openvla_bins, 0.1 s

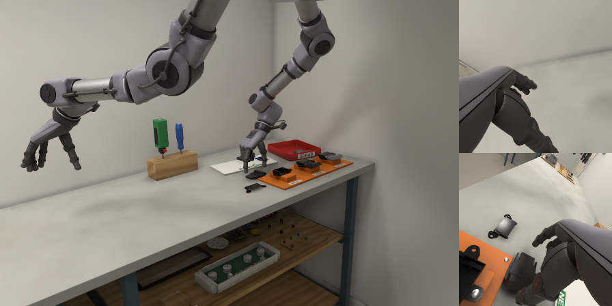R 94 51 1392, 8 97 24, -83 20 -53, 54, tips 15 -1 125, 25 93 126, 5 44 74, -11 40 66, -27 38 59. L -462 33 990, 3 96 29, 98 2 -18, 96, tips 15 12 123, 26 -105 124, 5 -106 125, -16 -106 122, -40 -102 103. Base. Camera 1298, -3 -96 -29

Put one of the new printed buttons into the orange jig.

128 133 130 129 128 128 144 128 128 128 128 128 128 128 128 128 128 128 128 128 128 128 128 128 128 128 128 128 255 128 128 128 128 128 128 128 128 128 128 128 128 128 128 128 128 128 128
